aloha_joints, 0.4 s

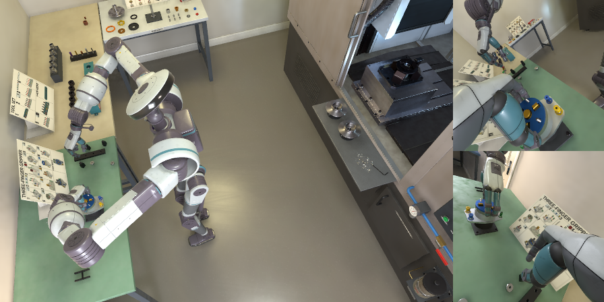R joints 97 74 -108 124 64 -40 26, 543 -273 182, -1 1 -100, 83 55 0, 9, tips 21 37 153, 23 79 155, 9 55 93. L joints 104 37 -123 106 121 -33 -56, 549 30 132, 3 1 -100, 15 99 1, 86, tips 22 -5 153, 30 -112 155, 6 -111 154. Torso joints 568. Base. Camera -76 993 1805, -11 -52 -84, -96 28 -5
[1.822, 0.654, -2.153, 1.850, 2.108, -0.569, -0.971, 0.73, 0.022, -0.005, 0.153, 0.030, -0.112, 0.155, 0.006, -0.111, 0.154, 1.686, 1.299, -1.894, 2.160, 1.116, -0.694, 0.455, 0.08, 0.021, 0.037, 0.153, 0.023, 0.079, 0.155, 0.009, 0.055, 0.093, 0.568, 0.000, 0.000, 0.000]

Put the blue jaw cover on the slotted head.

[1.857, 0.659, -2.162, 1.866, 2.128, -0.577, -0.968, 0.76, 0.022, -0.002, 0.153, 0.030, -0.113, 0.155, 0.006, -0.112, 0.155, 1.581, 1.296, -1.924, 2.089, 0.981, -0.593, 0.514, 0.20, 0.021, 0.027, 0.153, 0.022, 0.089, 0.155, 0.009, 0.054, 0.092, 0.568, 0.000, 0.000, 0.000]
